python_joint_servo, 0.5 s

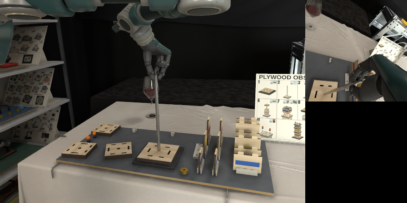R joints 83 77 -92 128 46 -76 82, 471 -289 332, 0 1 -100, 91 -41 0, 7, tips 14 33 124, 23 54 125, 6 56 125, -10 43 56, -22 42 51. Torso joints 800. Base. Camera -344 -565 498, 90 32 -29, 32 -95 -5
arm.servo_j([1.444, 1.347, -1.613, 2.233, 0.805, -1.325, 1.435])
arm.gripper.move(0.007)
arm.move_thumb(0.014, 0.033, 0.124)
arm.move_index(0.023, 0.054, 0.125)
arm.move_middle(0.006, 0.056, 0.125)
arm.move_ring(-0.010, 0.043, 0.056)
arm.move_little(-0.022, 0.042, 0.051)
torso.move(0.800)
base.move(0.000, 0.000, 0.000)

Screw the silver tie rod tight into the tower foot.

arm.servo_j([1.424, 1.486, -1.579, 2.063, 1.383, -0.811, 0.174])
arm.gripper.move(0.014)
arm.move_thumb(0.014, 0.032, 0.124)
arm.move_index(0.023, 0.061, 0.126)
arm.move_middle(0.005, 0.062, 0.125)
arm.move_ring(-0.010, 0.042, 0.060)
arm.move_little(-0.022, 0.041, 0.054)
